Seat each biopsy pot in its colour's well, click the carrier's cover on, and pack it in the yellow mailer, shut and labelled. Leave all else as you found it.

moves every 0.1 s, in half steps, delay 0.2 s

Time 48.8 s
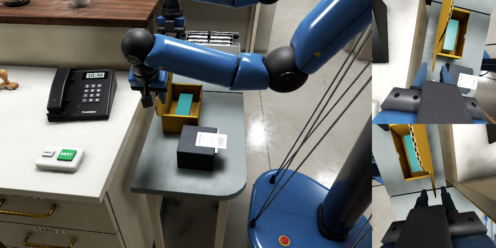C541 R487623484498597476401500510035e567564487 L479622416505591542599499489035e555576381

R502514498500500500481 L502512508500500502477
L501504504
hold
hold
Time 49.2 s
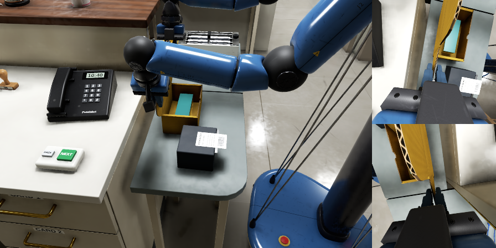C541 R486627483498597476401500510004e567564487 L479626418505591542599500489004e555577382

R500500500500502500500 L502500500500498500500
R504500499500510500500 L504500499500490500500
R508500498500522500500 L510500500500478500500
R515500495500538500500 L516500501500462500500
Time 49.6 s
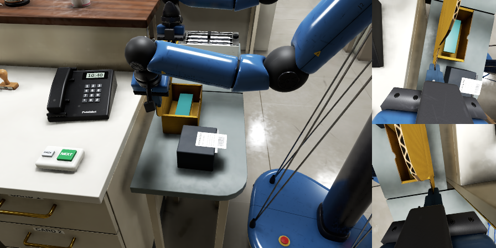C541 R487627483498597476401500511002e567564487 L479626418504591542599500490002e556577382

R521500492500552500500 L523500504500448500500
R524500489500562500500 L528502507500438500500
R524500485500568500500 L531502510500432498500
R521500482500570500500 L529502515500432498500
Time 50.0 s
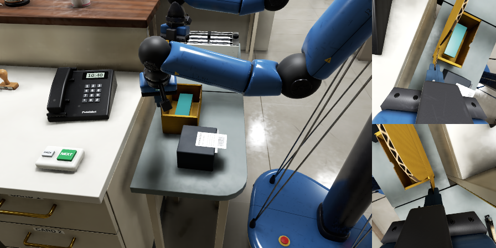C541 R490627482490597479409500542002e577572485 L483626418490591541597500522002e569583381

R517500480500568498500 L526502517500432498500
R514500477500568498500 L523502522500432498500
R511500475500568500500 L519502525500432498500
R509500474500566500500 L518502527500436498500
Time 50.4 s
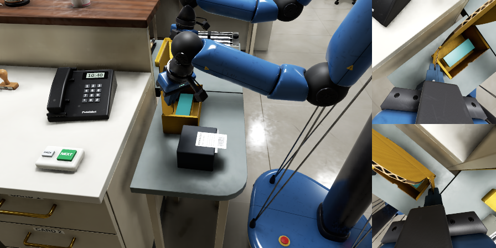C541 R494627479481597485438500578002e584577482 L488626420473591533577500564002e580586381

R505500475498564500500 L516502528500438498500
R503500475498558500500 L511502526502444498500
R502500477500550500500 L507502525502452500500
R502502481499536504500 L508504521503464504500
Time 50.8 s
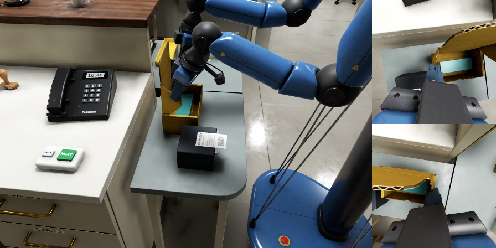C541 R496627474476597498490500599002e590580477 L492626426459590513530501595002e586587383

R507504484500524512500 L511508516502476512500
R514512489501512524500 L518514509505490524500
R521518492503502534500 L523520504505500534500
R525524491504498542500 L527528501504502542500
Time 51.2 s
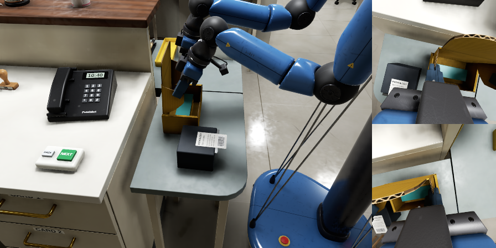C541 R497628471469595505516500599002e597583476 L494627429451587502505500600002e590588382

R525528491505498546500 L527532501505502546500
R521528494507498546500 L523534502505504546500
R518528497506496544500 L519534502503504544500
R513526495505496538500 L515530503501504536500
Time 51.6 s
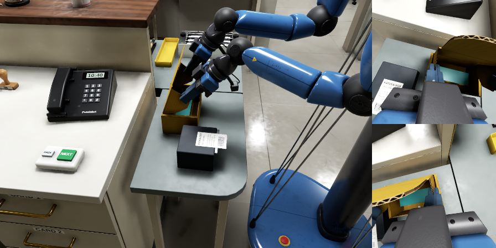C541 R502632470443582508516502599002e614588477 L499631428428569505504498600002e602589374

R509520496506496529500 L513526504501506528500
R507514495504496520500 L507518505500506518500
R503508495502496510512 L505510505500504510500
R501502494 L503506506
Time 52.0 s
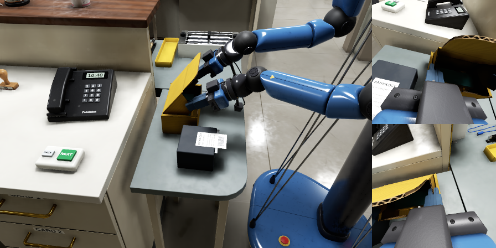C541 R505637470422561510515502599002e628589479 L502637428411545507507497600002e607588368

hold
R499500494500498500500
hold
hold
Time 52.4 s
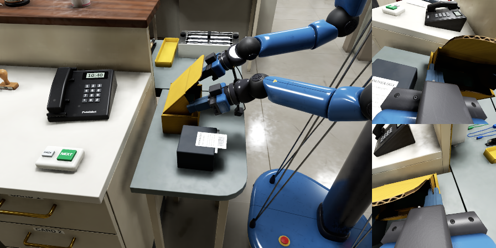C541 R505638470419557510514503599002e630589479 L502638428409540508507497600002e607588368

R504498499
R520486498504496499500
R540470494507492497500
R557448487513486493500
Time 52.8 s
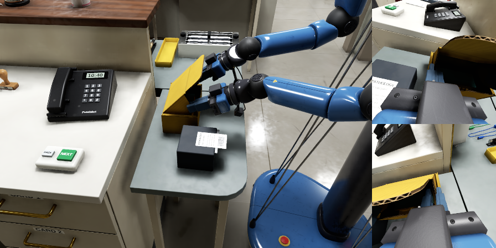C541 R506638469419557509513502599014e632589480 L502638428409540508508497600002e607588368

R563428478521478492540
R555416471528468488540
R543412467536460485540
R525414462541452482540
